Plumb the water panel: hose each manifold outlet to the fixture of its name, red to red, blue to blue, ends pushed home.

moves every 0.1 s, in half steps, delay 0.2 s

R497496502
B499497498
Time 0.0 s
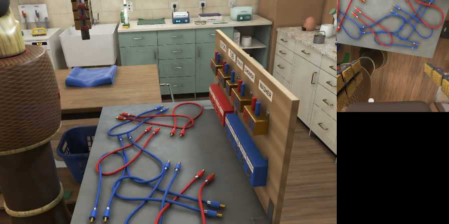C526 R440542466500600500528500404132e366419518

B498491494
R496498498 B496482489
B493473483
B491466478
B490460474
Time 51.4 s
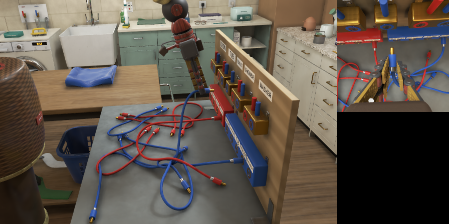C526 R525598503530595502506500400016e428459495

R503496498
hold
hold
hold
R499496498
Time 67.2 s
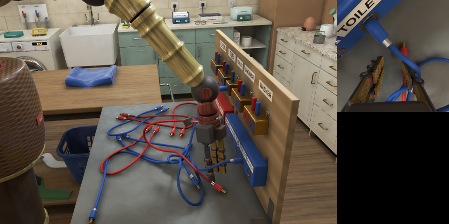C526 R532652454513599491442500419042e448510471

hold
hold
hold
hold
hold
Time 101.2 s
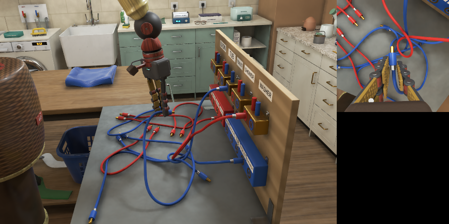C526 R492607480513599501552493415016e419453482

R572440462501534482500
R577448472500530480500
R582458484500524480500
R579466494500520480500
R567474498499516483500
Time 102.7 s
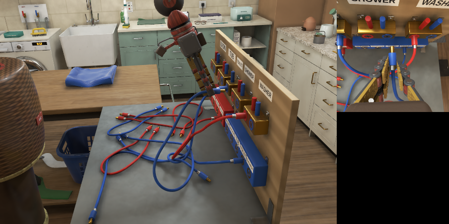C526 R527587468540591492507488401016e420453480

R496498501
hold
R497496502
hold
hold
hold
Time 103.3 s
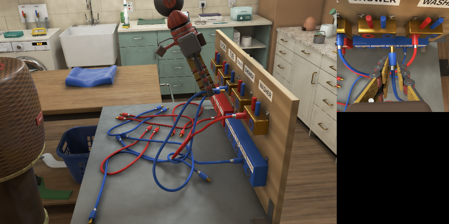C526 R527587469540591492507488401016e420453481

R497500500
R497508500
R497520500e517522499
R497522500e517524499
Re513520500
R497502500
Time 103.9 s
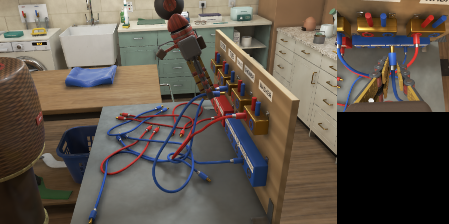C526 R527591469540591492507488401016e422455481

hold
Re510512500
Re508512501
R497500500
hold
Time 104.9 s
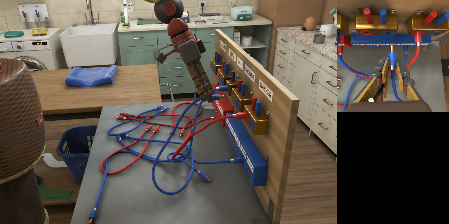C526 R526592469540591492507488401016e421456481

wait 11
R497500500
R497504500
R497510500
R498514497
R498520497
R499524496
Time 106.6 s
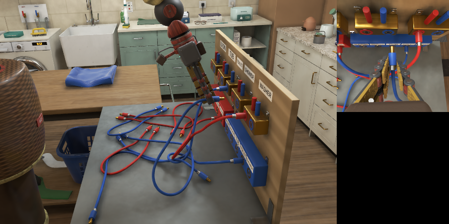C526 R527594469540591492507488401016e423458480

R499528496
R499530496
R498534497
R498534497
R499534496
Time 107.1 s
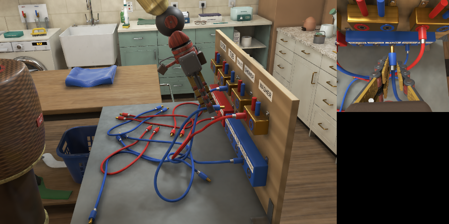C526 R527602467540591492507488401016e426463480

R498534494
R496534495
R499532496
R499534496
R499534496
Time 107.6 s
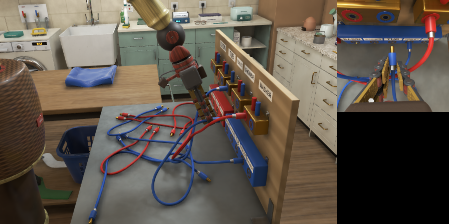C526 R527612466540591492507488401016e430470479

R496534495
R496534495
R499532496
R499534496
R499534496
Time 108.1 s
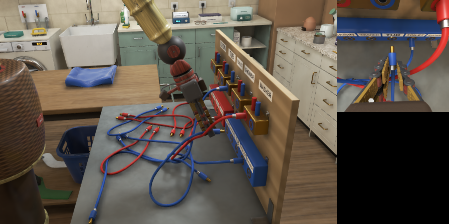C526 R527622465540591492507488401016e434477478

R498534497
R498532497
R498528497
R498522497
R499514498
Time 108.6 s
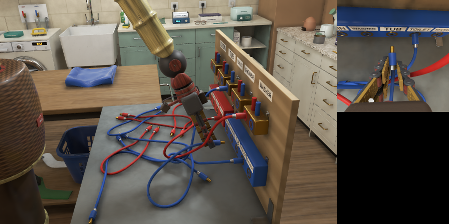C526 R528632464540591492507488401016e436485477

R499510498
R497506500
hold
hold
hold
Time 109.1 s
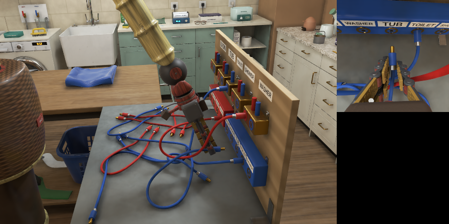C526 R528636464540591492507488401016e437488476

R497498502
hold
R498498501
R506496501
R514494502
R522494503
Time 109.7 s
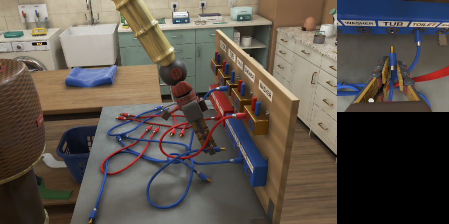C526 R528636464540591492507488401016e438488476

R527494502500500497500
R525494503
R520492502
R512498503
R510500500
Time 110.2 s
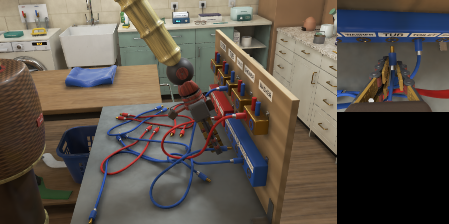C526 R535636464541591492507488401016e440491477

R510502500
R509502498
R507500499
R507496499
R504494502
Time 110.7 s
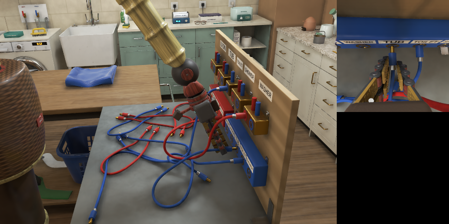C526 R538637464541591492507488401016e441493477

R504496502
hold
hold
R506496501496500498500
R511496501492500496500
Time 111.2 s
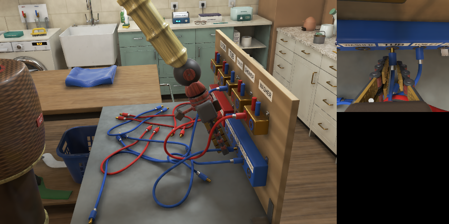C526 R539637464541591492507488401016e441494477

R518496504488500494500
R524496504485500494500
R525496506479500493500
R529496505477498493500
R528494503
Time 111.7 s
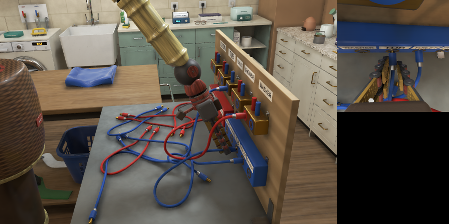C526 R541637465543589483506478403016e439500482

R530494502502498496500
R526496500519498498500
R526496500526498497500
R523496500526500497500
R523496500522502496500
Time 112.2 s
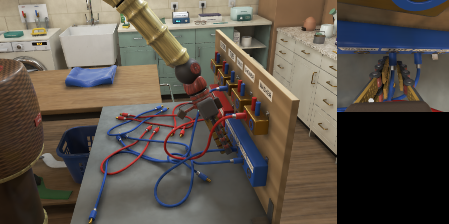C526 R542637465542589483508478403016e442499480

R521496501519502495500
R521494501513502495500
R521494501502502496500
R521496504491502495500
R521496504485500494500
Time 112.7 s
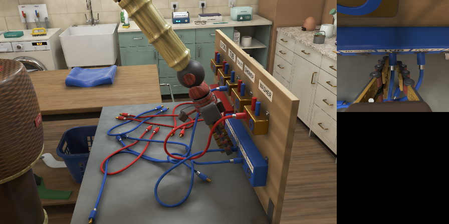C526 R542637464541591498508494400016e444496475

R522496506482498494500
R522496506482498494500
R522496506482500494500e497518528
R521496504478498492500
R521496504481498492500
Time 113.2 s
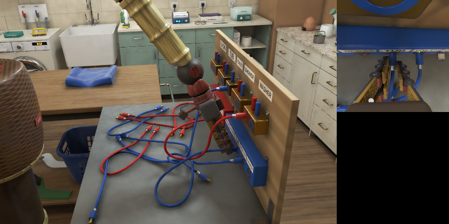C526 R542637465542589483506479402016e443498482

R522494503499498496500
R521494501516498498500
R520496500523498497500
R520496500522500496500
R521496501520500497500
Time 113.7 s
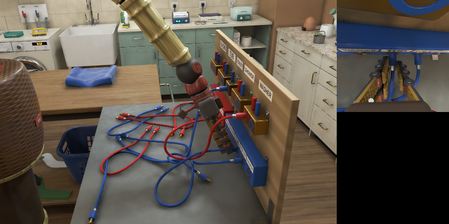C526 R542637465542589481507476403016e444497481

R521496501518502496500
R521494501516502495500
R520494500516502495500
R518494501515500496500
R514494502510502497500
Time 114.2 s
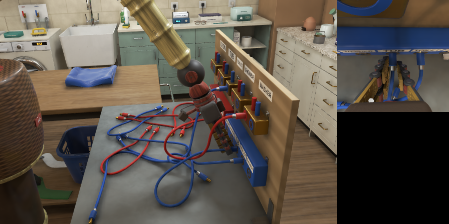C526 R542637464542591497508493401016e446495474

R507494502506502498500
R501494502503502500500
R497494502
R496494501500500500500
hold
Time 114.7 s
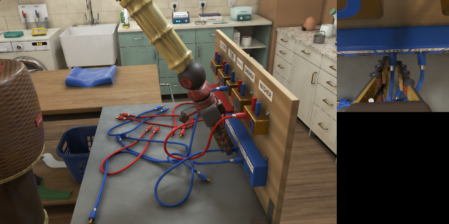C526 R542637464541591503507500400016e445494472

hold
R496496501500500500515
hold
hold
R496496501
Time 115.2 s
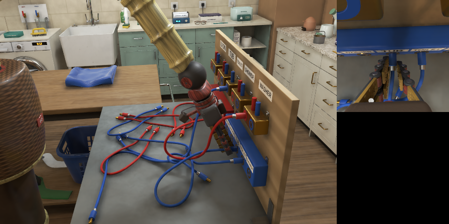C526 R542637464541591503507500400016e445494472

hold
hold
hold
hold
hold
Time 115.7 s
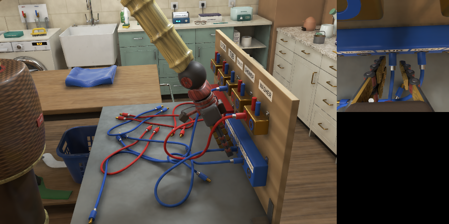C526 R542637464541591503507500400031e445494472

hold
R496486501
R493472501
R492452499
R487438500
R487420500
R487410500
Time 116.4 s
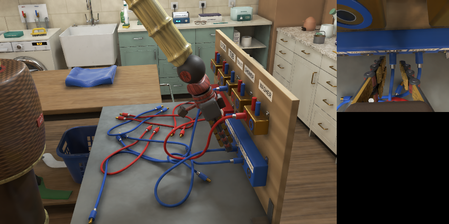C526 R541629464541591503507500400031e442486472

R487404500
R484402500
R484404500
R486406501500498503500
R483418508500488503500
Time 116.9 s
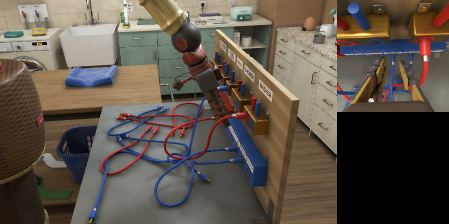C526 R538605464541591503507500400031e433468473

R480428516497476502500
R471448528495460504500
R467462539494446505500
R461482548492434506500
R459490555489424506500
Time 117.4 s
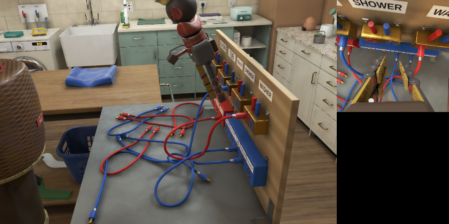C526 R532589469537592510534497406031e426457474

R459494558488420504500
R458494556488420501500
R455494556489420499500
R455492556490418497500
R458494556489418496500
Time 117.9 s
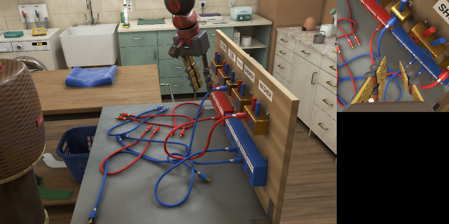C526 R521588484523595521587490451031e424454478

R459496552491422495500
R463496547492430493500
R468496540493440495500
R475498530496456495500
R484496518498472497500
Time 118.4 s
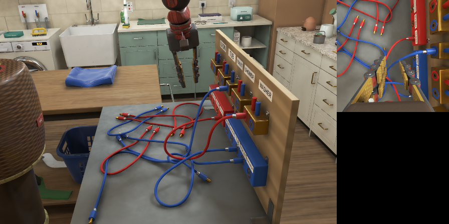C526 R512587497512596524597484516031e422452484

hold
R497496500500496500500
hold
hold
hold
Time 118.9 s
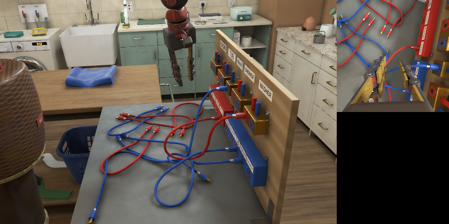C526 R510587499510596525594483529031e422452485

hold
R488502504500498503500
R477508510499494506500
R462518517499490506500
R449526525498488507500
R432536536499484508500
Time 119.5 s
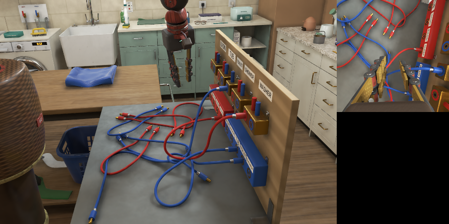C526 R506590501507597525594486532031e422453486

R421542542499480508500
R413548545498478507500
R409550546498476507500
R409550546499476506500
R409550546499478506500
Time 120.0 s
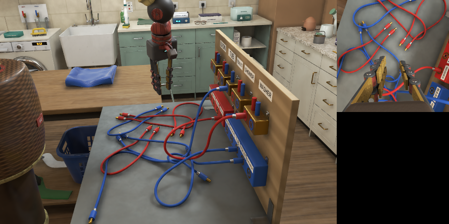C526 R486602513496597523587492549031e421453492

R409550546499478506500
R409550546499478506500
R412548543499478506500
R418546541499478506500
R429538535498482504500
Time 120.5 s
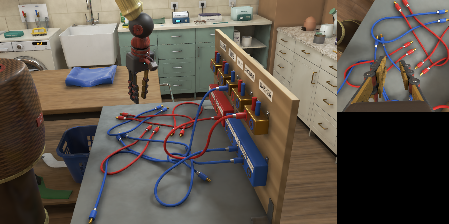C526 R463616525487597519576497565031e420457502

R440532527500486503500
R459520519501490502500
R472512509501494502500
R487502503
R494498499
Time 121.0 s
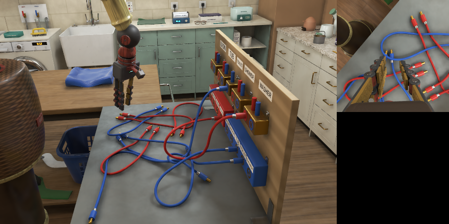C526 R450624532482597517567500574031e420461509

R499496498500500500500
hold
hold
hold
hold
hold
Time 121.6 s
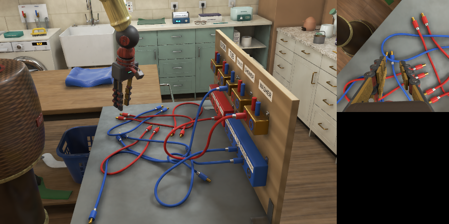C526 R449624533482597516567500574031e420461510

R499498496
hold
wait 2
R501512494
R507530489
R518556484
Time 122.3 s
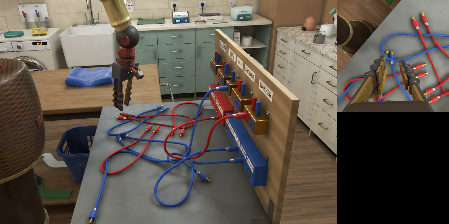C526 R450625532482597516567500574031e421462510

R525576480
R522588480
R515588483
R504578492
R493566501
